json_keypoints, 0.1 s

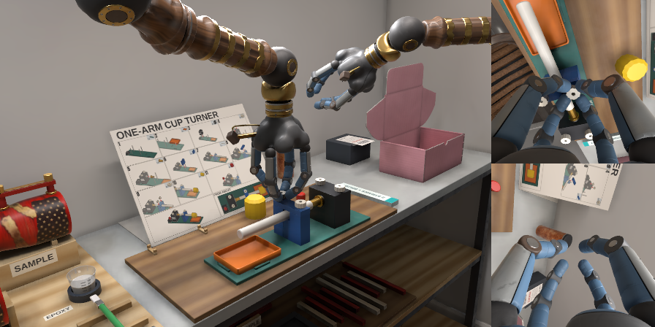R 680 -240 291, 79 21 -57, 59 -51 63, 34, tips 0 -27 179, 26 0 178, 0 27 179, -26 0 178. L 542 44 129, 0 0 -100, 90 43 0, 19, tips 0 19 177, 19 0 177, 0 -19 177, -20 0 177. Base. Camera -144 686 515, 74 -59 -32, -63 -77 -5
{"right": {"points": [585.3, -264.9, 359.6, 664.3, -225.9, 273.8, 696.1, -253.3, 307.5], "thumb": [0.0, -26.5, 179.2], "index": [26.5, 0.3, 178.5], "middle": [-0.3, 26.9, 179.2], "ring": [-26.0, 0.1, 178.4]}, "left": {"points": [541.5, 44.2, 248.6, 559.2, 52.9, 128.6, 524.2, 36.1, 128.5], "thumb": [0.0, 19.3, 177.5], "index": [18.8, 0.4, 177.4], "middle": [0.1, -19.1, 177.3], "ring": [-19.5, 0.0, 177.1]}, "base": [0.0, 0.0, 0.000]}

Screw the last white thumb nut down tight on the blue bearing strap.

{"right": {"points": [585.4, -265.3, 359.6, 664.5, -226.3, 274.0, 696.1, -253.5, 307.4], "thumb": [0.0, -26.4, 179.2], "index": [26.6, 0.3, 178.4], "middle": [-0.3, 26.8, 179.2], "ring": [-26.1, 0.0, 178.4]}, "left": {"points": [541.7, 43.9, 248.9, 553.9, 44.1, 128.9, 530.0, 44.2, 128.9], "thumb": [0.0, 6.9, 171.0], "index": [0.6, 2.5, 166.6], "middle": [0.7, -1.2, 167.2], "ring": [-0.8, -1.5, 166.2]}, "base": [0.0, -0.1, 0.000]}
